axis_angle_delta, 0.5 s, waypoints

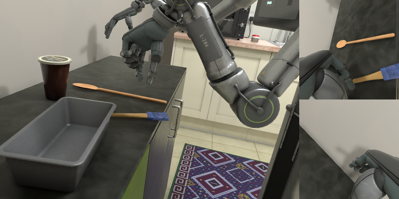R 688 -496 150, 0 0 -100, 100 0 0, 114, tips 18 -13 147, 25 124 148, 5 125 149, -15 125 145, -33 123 122. L 577 197 128, 19 32 -93, -54 82 17, 28, tips 24 -3 148, 24 -49 138, 6 -48 76, -12 -45 70, -25 -45 65. Camera 574 866 317, -6 -94 -35, -99 2 11

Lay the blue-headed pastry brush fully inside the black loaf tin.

right position: 0.0 0.0 0.0; rotation: -0.21 -0.98 0.03 0.1
left position: 1.5 -4.4 -9.1; rotation: 0.35 -0.03 -0.94 19.0; gripper: 2.8; thumb: 0.0 0.0 0.0; index: 0.0 0.0 0.1; middle: 0.0 0.0 0.1; ring: 0.0 0.0 -0.1; little: 0.0 -0.1 0.1
